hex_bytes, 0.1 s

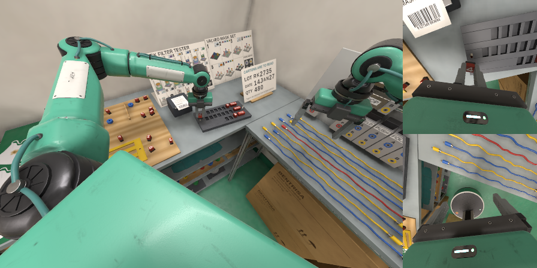R 373 332 293, 0 100 0, 87 0 -49, 110. L -7 482 518, -1 100 -1, 100 1 4, 19. Base. Head 29 51. Camera 564, 0 78 63, 100 0 0

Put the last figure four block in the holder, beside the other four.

8008008008008008000008948F97FC7F87FFA06FFF800800800800800
